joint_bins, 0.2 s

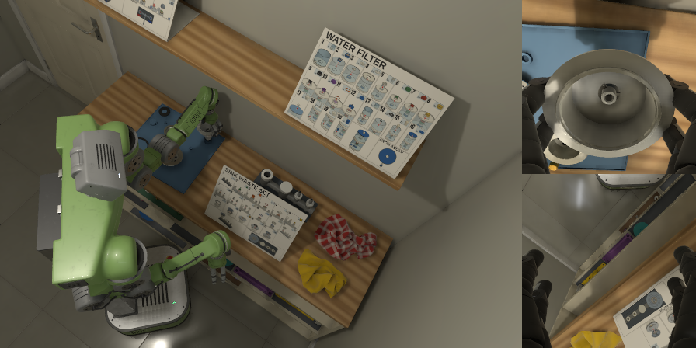R joints -11 -55 96 78 105 165 26, 363 -140 202, 0 0 -100, 0 100 0, 126, tips 18 -74 147, 18 74 147, -18 74 147, -18 -74 147. L joints 45 7 59 38 132 131 -133, 430 550 125, 0 0 -100, 77 -64 0, 85, tips 19 54 147, 18 -46 146, -18 -47 146, -18 46 146. Torso joints 773. Base. Camera 274 -549 1775, 19 43 -88, 97 -20 12

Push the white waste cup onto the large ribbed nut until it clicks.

128 128 128 128 128 128 128 255 128 128 128 128 128 128 128 128 128 128 128 128 124 128 130 128 126 131 130 141 128 128 128 128 128 128 128 128 128 128 128 128 128 128 128 128
